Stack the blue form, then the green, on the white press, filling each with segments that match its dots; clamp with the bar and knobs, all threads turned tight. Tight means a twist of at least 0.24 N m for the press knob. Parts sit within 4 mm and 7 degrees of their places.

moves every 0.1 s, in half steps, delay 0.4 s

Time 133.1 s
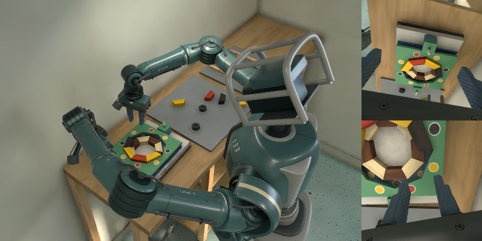C544 R460749504499600500410499543035e529687535 L441724437517596523419500559110e476666363

R565522603499548498500e579508541
R564530601501546497500
R561540596502542499500
R559548590500538500500
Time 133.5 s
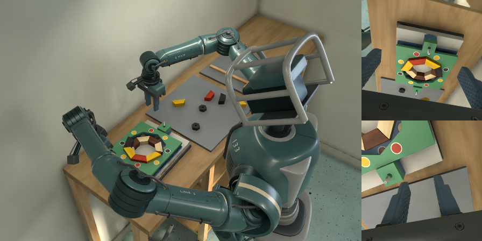C544 R474749526499600500431500573035e546688549 L441724437517596523419500559110e476666363

R554550582500534500500
R545546569500528500500
R532536551502520499500
R520524533502512499500
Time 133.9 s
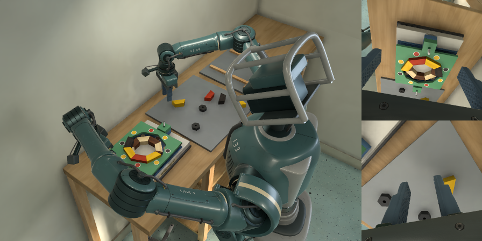C544 R488756547500600500459500591035e562691556 L441724437517596523419500559110e476666363

R510512518500506500500
hold
hold
R500500500
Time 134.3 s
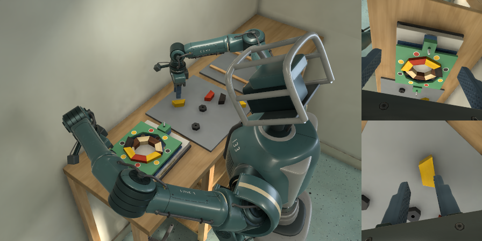C544 R498765562500600500479500598035e571696559 L441724437517596523419500559110e476666363

hold
R500508500
R499520498
R499534498
R499544498
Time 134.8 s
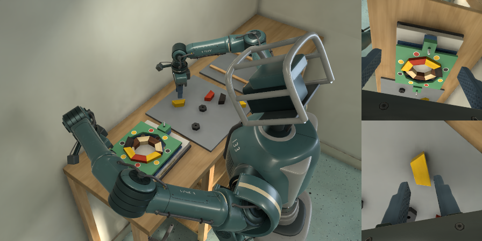C544 R499767564500600500482500598035e573697560 L441724437517596523419500559110e476666363

R501548497500502500500e487508499
R501540497
R499526498
R500514500
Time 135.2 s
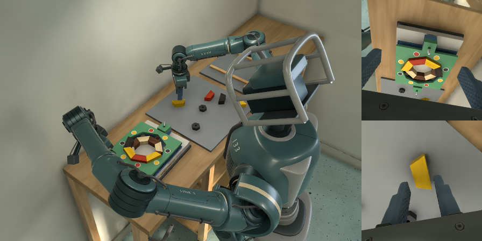C544 R499771564500600500482500598035e572698560 L441724437517596523419500559110e476666363

R500506500500500500465
R500502500
hold
hold
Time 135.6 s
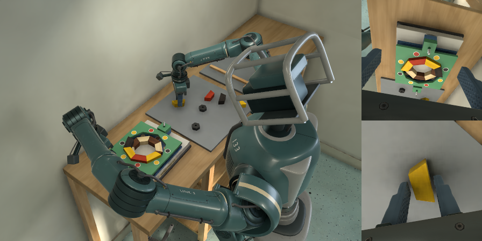C544 R499779563500600500482500598035e570700559 L441724437517596523419500559110e476666363

hold
hold
hold
hold
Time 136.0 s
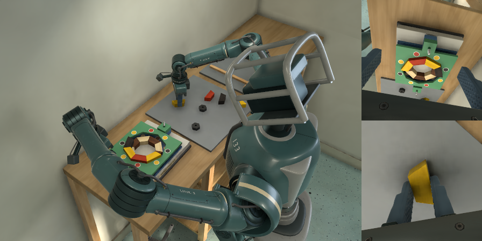C544 R499780563500600500482500598025e570700559 L441724437517596523419500559110e476666363

R500488500
R500472500
R498446497
R493426490500498500500
R482414471502494499500
R468416449502490499500
R453426428500486500500e457466486
